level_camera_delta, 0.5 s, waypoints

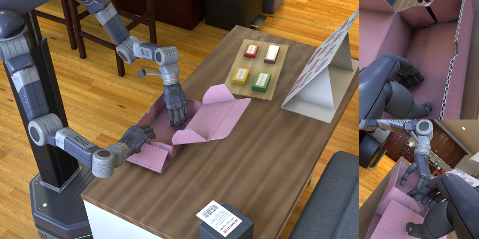R -182 1253 1252, 29 82 50, 42 -58 70, 41, tips 15 18 125, 21 74 125, 4 75 125, -13 75 122, -27 77 109. L -80 1303 1417, 1 100 0, -22 0 98, 40, tips 15 -19 124, 21 -74 125, 4 -75 125, -12 -75 122, -27 -77 109. Base. Camera 1320, -3 68 74, 100 4 0

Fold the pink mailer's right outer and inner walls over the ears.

R492491484491500505498t500501499i500499500m500500500r500501500l500500500 L499516501502500501502t501497500i499490501m501500500r500500500l500500500 B500500500
